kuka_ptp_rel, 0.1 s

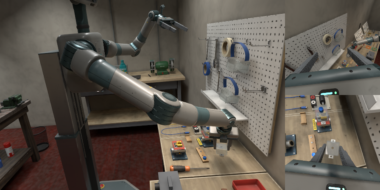R joints 60 28 -84 57 -85 49 -53, 742 -166 73, 16 44 -88, 95 -32 1, 56. L joints 65 63 -22 112 -83 73 0, 624 313 693, 63 -63 -46, -71 -71 0, 128. Torso joints 863. Base. Camera 364 -1041 700, -3 95 -32, 100 0 -9

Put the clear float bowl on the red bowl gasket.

R: PTP_REL {A1 1.15, A2 2.57, A3 -1.98, A4 6.93, A5 -1.73, A6 -0.71, A7 3.75}
R: GRIP(50.6)
L: PTP_REL {A1 0.08, A2 -0.05, A3 -0.03, A4 -0.04, A5 -0.02, A6 0.05, A7 0.02}
